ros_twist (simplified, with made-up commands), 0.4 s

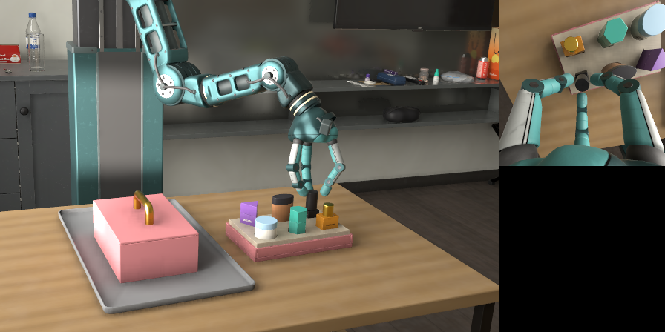R 511 261 89, 27 -6 -96, -66 -74 -14, 31, tips 0 -24 152, 21 12 152, -20 12 153. Base. Camera 1623 -352 514, -88 38 -29, 38 92 5

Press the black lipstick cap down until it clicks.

twist: {linear: {x: 0.000, y: 0.000, z: 0.035}, angular: {x: 0.00, y: 0.00, z: 0.00}}
gripper: {position: 0.023}
thumb: {thumb_x: 0.000, thumb_y: 0.011, thumb_z: 0.000}
index: {index_x: -0.008, index_y: -0.004, index_z: 0.000}
middle: {middle_x: 0.013, middle_y: -0.007, middle_z: 0.000}
cmd_vel: {linear: {x: 0.000, y: 0.000}, angular: {z: 0.000}}
